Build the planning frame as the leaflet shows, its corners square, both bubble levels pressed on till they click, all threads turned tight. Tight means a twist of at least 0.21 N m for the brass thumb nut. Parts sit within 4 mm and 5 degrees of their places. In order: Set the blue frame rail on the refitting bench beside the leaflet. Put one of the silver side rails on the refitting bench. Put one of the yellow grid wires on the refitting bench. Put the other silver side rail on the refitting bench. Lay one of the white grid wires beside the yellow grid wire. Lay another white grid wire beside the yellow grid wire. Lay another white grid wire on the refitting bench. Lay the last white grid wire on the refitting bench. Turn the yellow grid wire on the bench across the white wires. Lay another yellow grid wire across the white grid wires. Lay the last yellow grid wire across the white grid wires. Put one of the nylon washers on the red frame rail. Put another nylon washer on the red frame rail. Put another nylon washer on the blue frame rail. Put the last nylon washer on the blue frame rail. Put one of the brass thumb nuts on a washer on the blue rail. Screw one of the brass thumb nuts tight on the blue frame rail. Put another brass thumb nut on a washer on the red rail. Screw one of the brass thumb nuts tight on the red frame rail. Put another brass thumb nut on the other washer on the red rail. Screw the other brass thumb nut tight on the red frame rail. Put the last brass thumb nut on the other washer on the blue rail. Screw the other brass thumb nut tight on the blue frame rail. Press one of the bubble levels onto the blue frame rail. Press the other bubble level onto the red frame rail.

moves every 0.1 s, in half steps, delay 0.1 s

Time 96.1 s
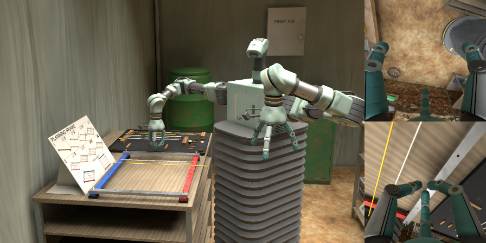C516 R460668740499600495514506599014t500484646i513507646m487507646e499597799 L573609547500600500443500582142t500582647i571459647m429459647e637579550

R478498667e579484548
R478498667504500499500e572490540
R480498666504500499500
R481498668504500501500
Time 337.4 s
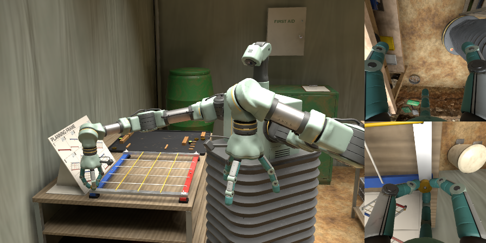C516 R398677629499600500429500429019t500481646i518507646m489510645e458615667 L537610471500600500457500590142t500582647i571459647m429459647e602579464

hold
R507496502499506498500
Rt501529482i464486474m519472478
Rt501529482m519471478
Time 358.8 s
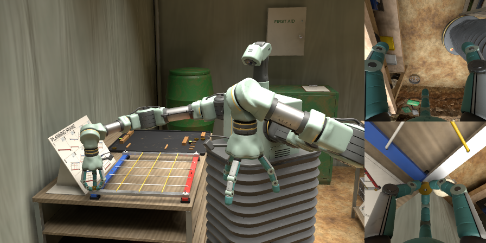C516 R400677626500600500515500401020t500483645i515509645m484510645e458612667 L537609471500600500457500590142t500582647i571459647m429459647e602579464

hold
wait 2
R503492501500534500500
R503492501500562500500
R503494501500562500500
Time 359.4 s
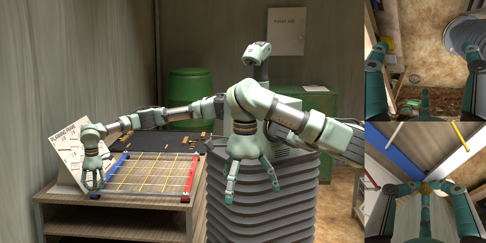C516 R401677626500600500512500401020t500483645i515509645m484510645e458612667 L537610471500600500457500590142t500582647i571459647m429459647e602579463

R503494501500540500500
hold
hold
hold
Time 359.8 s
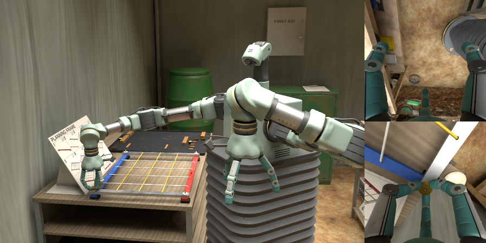C516 R400677626500600501485501401019t500483645i516508645m485511645e458613667 L537609471500600500457500590142t500582647i571459647m429459647e602579463

hold
Rt500522487i465491476m529477475
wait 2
R503494501500534500500
R503494501500562500500
R503494501500564500500
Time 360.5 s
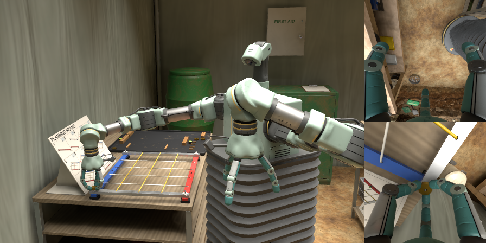C516 R400677626500600501483501402019t500483645i516508645m485511645e458613667 L537609471500600500457500590142t500582647i571459647m429459647e602579463

Ri465492476m529476475
hold
Rt500521488i464494476m527474475
hold
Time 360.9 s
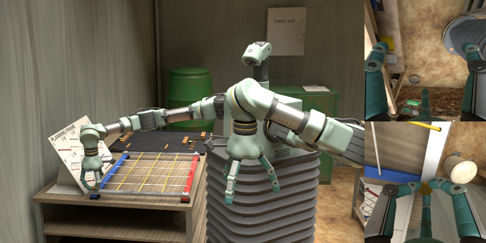C516 R400677626500600501457501410019t500483645i516507645m485512645e458614667 L537610471500600500457500590142t500582647i571459647m429459647e602579463

hold
R503492503500538500500
R503492503500570500500i463495476m527473474
R502494506500570500500
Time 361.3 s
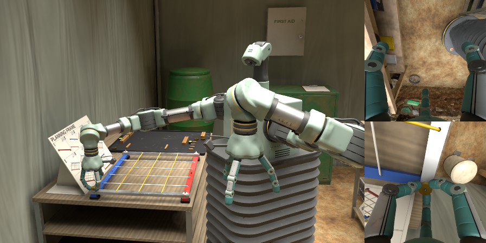C516 R400677626500600501454501411019t500483645i516507645m485512645e458614667 L537610471500600500457500590142t500582647i571459647m429459647e602579463

hold
R501494504
Ri463497476m527472474
hold
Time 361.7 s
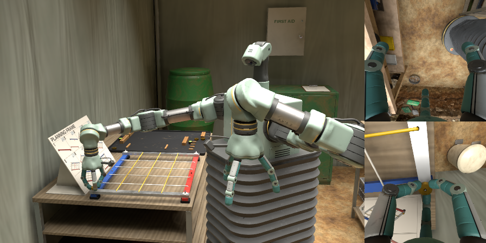C516 R401677626501600500430501428019t500483645i516507645m485512645e458615667 L538610471500600500457500590142t500582647i571459647m429459647e602579463

hold
Rt500511495i480494489m517485489
Rt500499500i499500500m501500500
Rt500499500i501501500m499500500
R503494503t500498500i501502500m497500500
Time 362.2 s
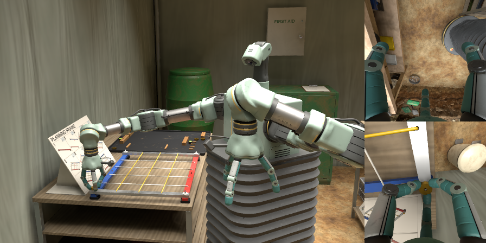C516 R400677626501600501430501429023t500482645i518506646m485514646e458615667 L537610471500600500457500590142t500582647i571459647m429459647e602579463

Rt500497499i501503499m496500499
hold
Rt500498500m498501500
hold
R503494501
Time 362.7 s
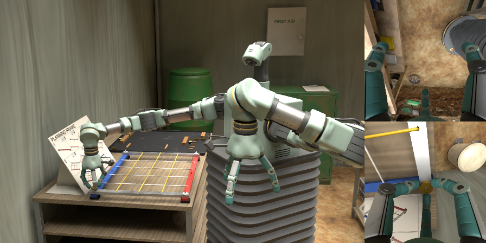C516 R400677626501600501430501429029t500478645i520509645m481514645e458614667 L538610471500600500457500590142t500582647i571459647m429459647e602579463

R503484503
R503472503t500497502i501503502m497498501
R503464503
R503460501t500498501
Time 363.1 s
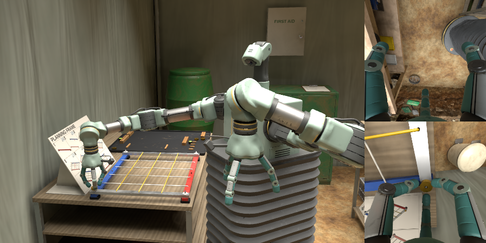C516 R401674626501600501430501429032t500476646i521511646m480514646e458613667 L538610471500600500457500590142t500582647i571459647m429459647e602579463

R503458501
R503464501
R503474501
hold
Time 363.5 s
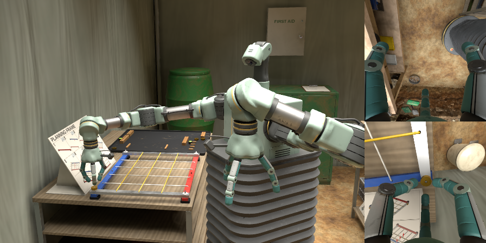C516 R401669626501600501430501429033t500475647i521512647m478513647e457610668 L538610471500600500457500590142t500582647i571459647m429459647e602579463

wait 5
R501500502
R501502502
hold
hold
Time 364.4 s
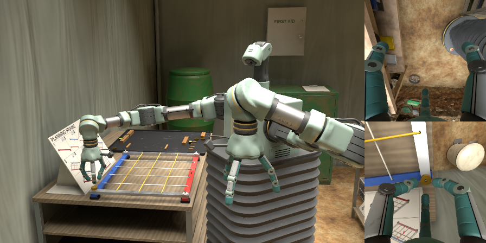C516 R400668626501600501430501429033t500475647i521512647m478513647e457609668 L538610471500600500457500590142t500582647i571459647m429459647e602579463

hold
hold
B498499500
B494495500
B487490500
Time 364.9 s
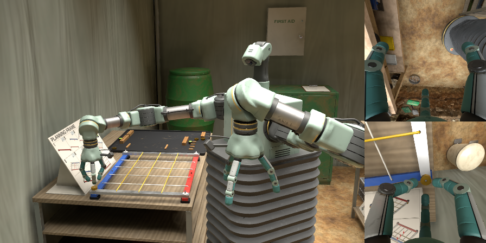C516 R400668626501600501430501429033t500475647i521512647m478513647e457609668 L538610471500600500457500590142t500582647i571459647m429459647e602579464

B479484500
B472479500
B465474500
B459469500
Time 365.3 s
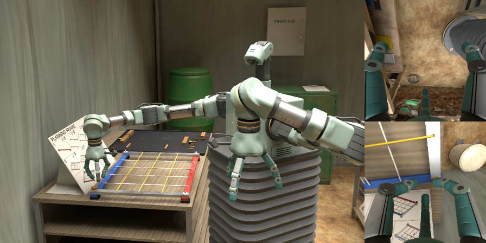C516 R405668634501600501430501429033t500475647i521512647m478513647e462609677 L542610479500600500457500590142t500582647i571459647m429459647e606579472

B454465499
B450462499
B446459500
B443457500
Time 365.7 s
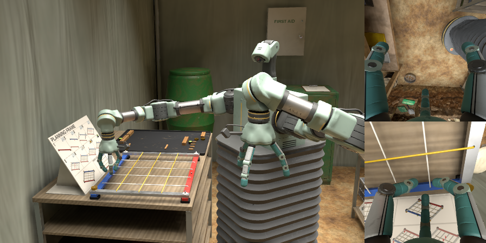C516 R415668655501600501429501429033t500475647i521512647m478513647e472609697 L552610499500600500457500590142t500582647i571459647m429459647e616579492

B442455500
B441455500
B440454500
B441455500
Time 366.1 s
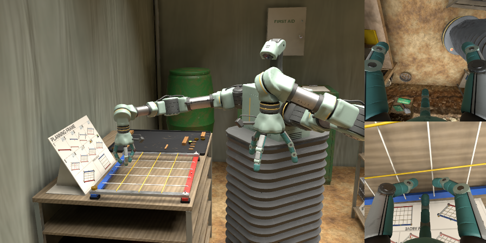C516 R429668681501600501430501429033t500475647i521512647m478513647e486609723 L566609526500600500457500590142t500582647i571459647m429459647e630579518

B443457499
B446459500
B449462500
B454465500
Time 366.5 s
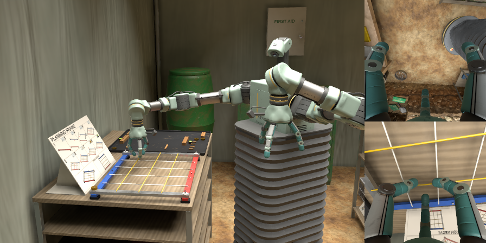C516 R442668708501600500429501429033t500475647i521512647m478513647e499609749 L579609553500600500457500590142t500582647i571459647m429459647e643579544

B459469499
B464473500
B471478500
B478483500
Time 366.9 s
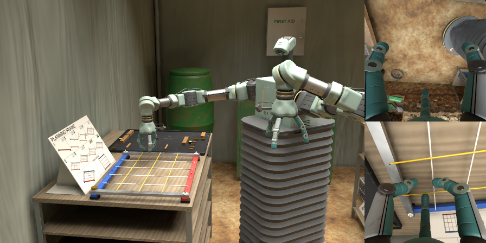C516 R452668727501600500429501429033t500475647i521512647m478513647e509610768 L589609572500600500457500590142t500582647i571459647m429459647e653579564

B485489500
B492494500
hold
hold
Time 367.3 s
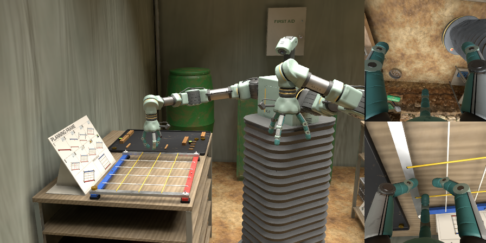C516 R456668735501600500429501429033t500475647i521512647m478513647e513610775 L593609580500600500457500590142t500582647i571459647m429459647e657579571

hold
hold
hold
hold
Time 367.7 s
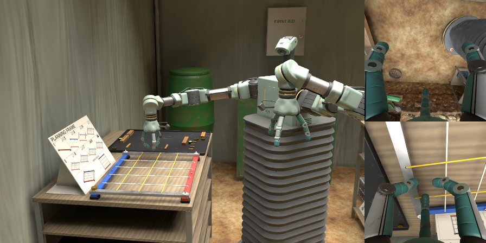C516 R456668734501600501429501429033t500475647i521512647m478513647e513609776 L592610579500600500457500590142t500582647i571459647m429459647e657579571

hold
hold
hold
hold
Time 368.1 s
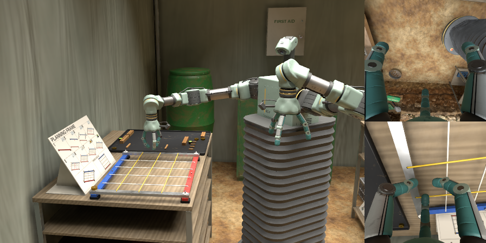C516 R456668735501600501429501429033t500475647i521512647m478513647e513609776 L593609579500600500457500590142t500582647i571459647m429459647e657579571

hold
hold
R518498522500488500500
R535498543500476500500
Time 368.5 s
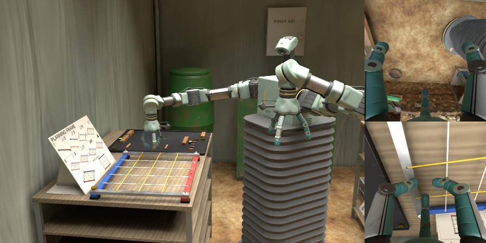C516 R456668735501600501429501429033t500475647i521512647m478513647e513609776 L593609579500600500457500590142t500582647i571459647m429459647e657579571

R557500572500460500500
R574500592498448501500
R587500606497438499500
R594502617499432498500
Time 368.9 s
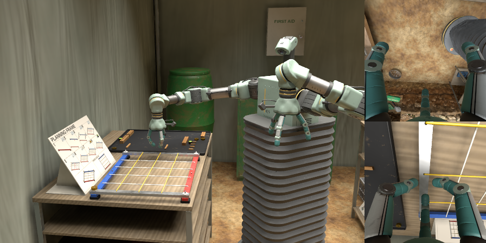C516 R465668745500600501447500415033t500475647i521512647m478513647e517610789 L593610579500600500457500590142t500582647i571459647m429459647e657579571

R600502619499428498500
R601502623500428500500
R601500623500428500500
R601500623499428498500
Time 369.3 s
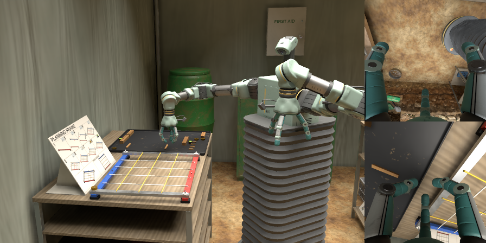C516 R480669764500600500483500401033t500475647i521512647m478513647e528608812 L593609579500600500457500590142t500582647i571459647m429459647e657579571

R601500623499428498500
R601502623499426498500
R601500623500426500500
R601500623500426500500
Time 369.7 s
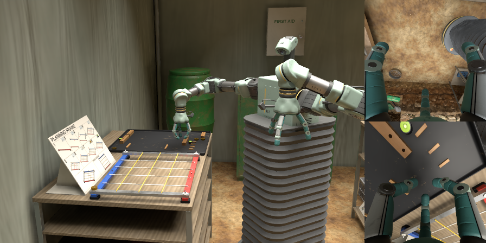C516 R496670784500600500524500403033t500475647i521512647m478513647e545602830 L593609579500600500457500590142t500582647i571459647m429459647e657579571

R601500623500428500500
R600502621500428500500
R600502619500428500500e618442546
R596504616500430500500e615446536
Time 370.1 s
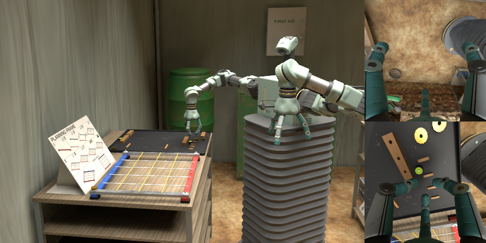C516 R513670804500600500560500420033t500475647i521512647m478513647e565593843 L593609579500600500457500590142t500582647i571459647m429459647e657579571

R586512603500438500500
R573520588500448500500
R552530563500462500500
R534532541500476500500
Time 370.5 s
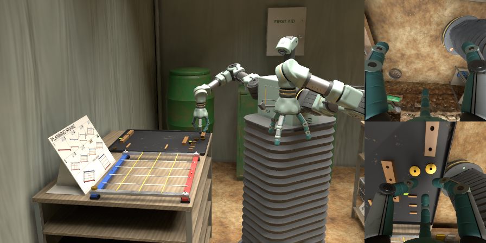C516 R527673821500600500585500447033t500475647i521512647m478513647e585583848 L593609579500600500457500590142t500582647i571459647m429459647e656579571

R518524522500488500500
hold
hold
hold
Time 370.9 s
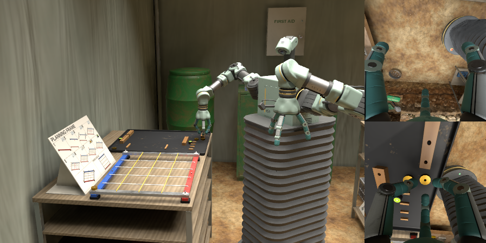C516 R529677824500600500588500452033t500475647i521512647m478513647e586583848 L593609579500600500457500590142t500582647i571459647m429459647e656579571

hold
hold
hold
R501498497
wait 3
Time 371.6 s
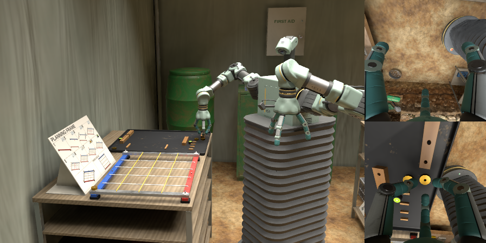C516 R529677824500600500588500452033t500475647i521512647m478513647e586583848 L593609579500600500457500590142t500582647i571459647m429459647e656579571

hold
R502510499500498500500
R502522499
R501534502
R501540502
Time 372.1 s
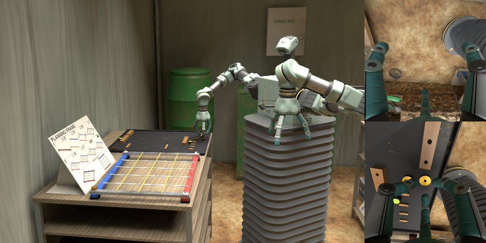C516 R529679824500600500588500452033t500475647i521512647m478513647e585583848 L593609579500600500457500590142t500582647i571459647m429459647e656579571

R501536502
R503530501
R503518501
hold
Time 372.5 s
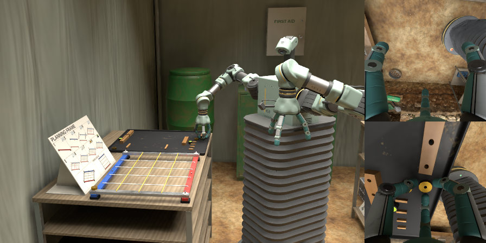C516 R529685824500600500588500453033t500475647i521512647m478513647e582585848 L593609579500600500457500590142t500582647i571459647m429459647e656579571

R502500499
Rt500504500i496498500m503498500
Rt500505500i495497500m509495500
Rt500505500i495497500m504497500
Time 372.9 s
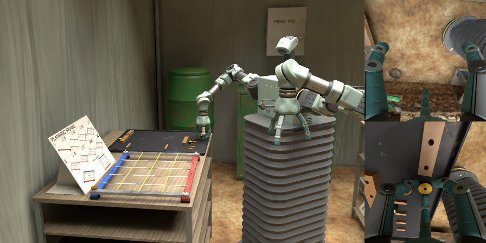C516 R529686824500600500588500452030t500477647i520511647m480512647e581586848 L593609579500600500457500590142t500582647i571459647m429459647e656579571

Rt500505500i495497500m505497500
Rt500504498i494497497m505497497
Rt500512494i484491491m516491491
Rt500519490i476486484m525486484
Rt500521489i474485482m527485482
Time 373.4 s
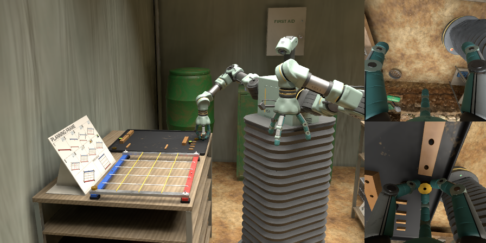C516 R529686824500600500588500452022t500481646i516509647m484509647e581586848 L593609579500600500457500590142t500582647i571459647m429459647e656579571

hold
R502490499m525485483
R502480499m524484483
R502462499m523484483
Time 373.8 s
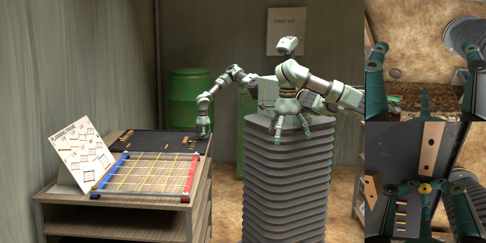C516 R529686824500600500588500452020t500481646i516509646m486510646e581586848 L593609579500600500457500590142t500582647i571459647m429459647e656579571

R503446501e520490502
R503430501e528486503
R503422501
R503424501
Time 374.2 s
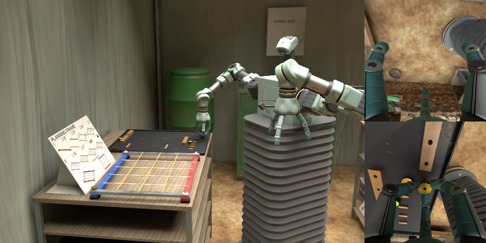C516 R529677824500600500588500452020t500481646i516509646m486509646e586583848 L593609579500600500457500590142t500582647i571459647m429459647e656579571

R502434499
R502456499
R502476499
Rt500521489m523483484
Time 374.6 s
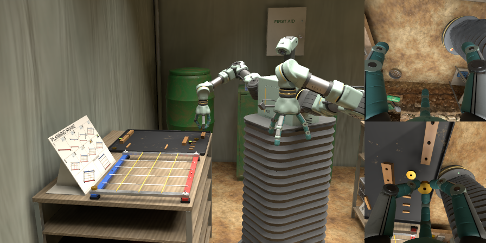C516 R529668824500600500588500452020t500481646i516509646m486509646e589580848 L593609579500600500457500590142t500582647i571459647m429459647e656579571

hold
hold
R498498482500478500500
R495498459500454500500
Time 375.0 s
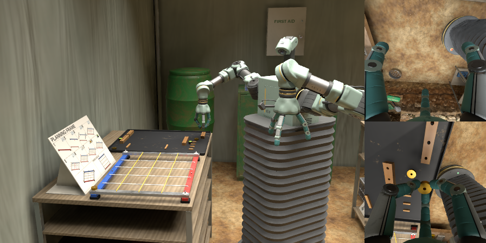C516 R529667824500600500588500452020t500481646i515509646m485509646e589580848 L593609579500600500457500590142t500582647i571459647m429459647e656579571

R492498429500422500500
R488498409500400500500
R486498391500382500500i476485484e428526485
R483498383500370500500e419536482
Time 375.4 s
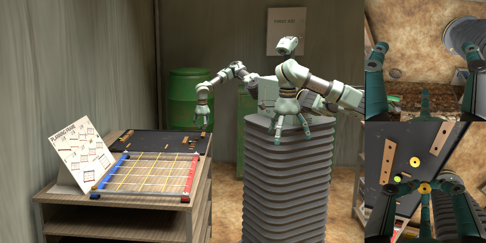C516 R527667815500600500599500485020t500481646i515509646m485509646e584581847 L593609579500600500457500590142t500582647i571459647m429459647e656579571

R484498379500364500500e416546481
R484496379500362500500
R483496377498362501500
R483498377498362501500
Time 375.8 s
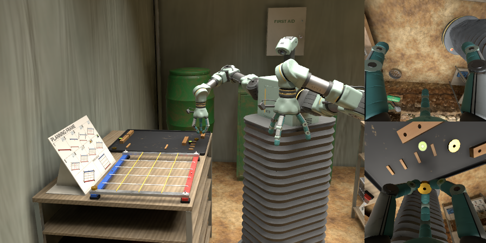C516 R524667796500600500583499555020t500481646i516509646m485509646e571587844 L593609579500600500457500590142t500582647i571459647m429459647e656579571

R483498377498362501500
R483498377498362501500
R481496378499362503500e396574424
R481496378499360503500t500521488m522483483
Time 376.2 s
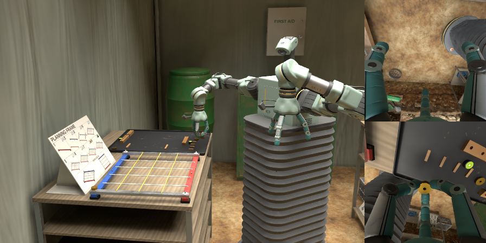C516 R521667776500600500521500598020t500481646i516509646m485509646e555599837 L593609579500600500457500590142t500582647i571459647m429459647e656579571

R484496379501360502500
R486498378500362500500
R485498383500368500500
R486498391500376500500
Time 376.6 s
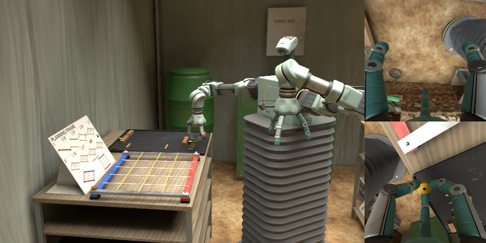C516 R518667756500600500447500585020t500481646i516509646m485509646e539608824 L593609579500600500457500590142t500582647i571459647m429459647e657579571

R488500409501394502500
R492500429501416502500
R496500455498446501500
hold
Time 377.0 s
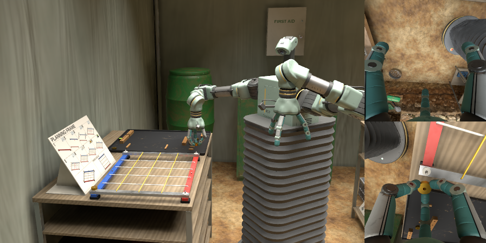C516 R515667740500600500407500537020t500481646i516509646m485508646e527611810 L593610579500600500457500590142t500582647i571459647m429459647e657579571

hold
R501498502500498500500
hold
hold
